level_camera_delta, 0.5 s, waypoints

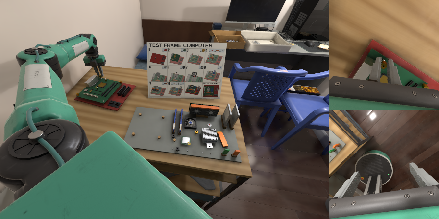R 430 292 65, 0 100 0, 77 0 -64, 110. L -414 521 790, 0 100 0, 99 0 11, 13. Base. Head 40 47. Camera 576, 0 73 68, 100 0 0

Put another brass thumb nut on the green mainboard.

R500500500500500500500 L500511499500500500487 B500500500
